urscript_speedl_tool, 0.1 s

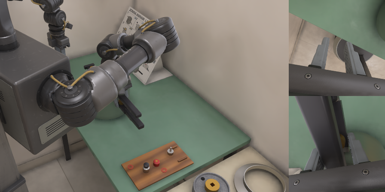R -71 863 1041, 15 98 10, -83 18 -52, 39. L -375 791 1278, -1 100 0, 74 0 -68, 28. Base. Camera 988, 2 62 78, 100 -3 0

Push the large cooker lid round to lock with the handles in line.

speedl(in_tool([-0.005, 0.002, -0.001, 0.02, -0.02, 0.00]), a=5) # right
rq_move(116) # right
speedl(in_tool([0.000, 0.000, 0.000, 0.00, 0.00, 0.00]), a=5) # left
rq_move(189) # left
set_base([0.000, 0.000, 0.00])
